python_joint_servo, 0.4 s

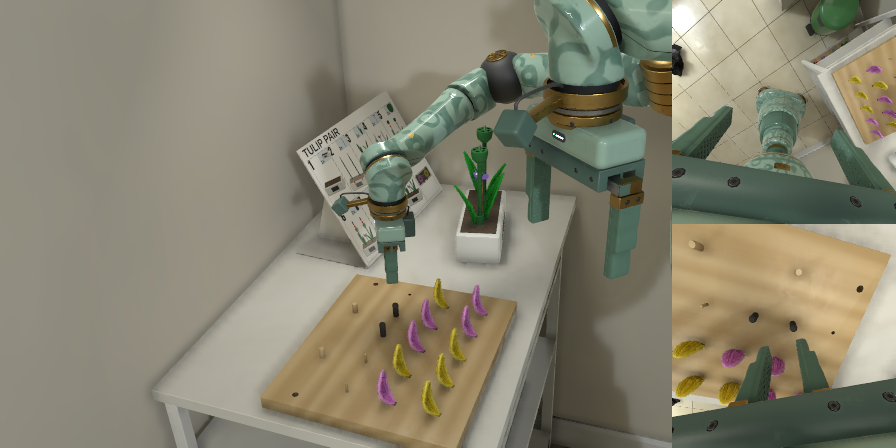R joints 71 70 -86 89 -124 87 14, 435 -458 135, 1 -2 -100, -32 -95 1, 28. L joints 130 17 -107 83 161 -110 97, 446 64 471, 0 0 -100, 0 -100 0, 110. Torso joints 449. Base. Camera 826 552 817, -25 -85 -47, -94 33 -10
right.servo_j([1.234, 1.214, -1.502, 1.559, -2.165, 1.510, 0.251])
right.gripper.move(0.028)
left.servo_j([2.276, 0.293, -1.866, 1.456, 2.818, -1.919, 1.691])
left.gripper.move(0.110)
torso.move(0.449)
base.move(0.000, 0.000, 0.000)

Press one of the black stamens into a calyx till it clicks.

right.servo_j([1.222, 1.005, -1.575, 1.329, -2.116, 1.422, 0.207])
left.servo_j([2.280, 0.293, -1.865, 1.455, 2.824, -1.923, 1.692])
torso.move(0.448)
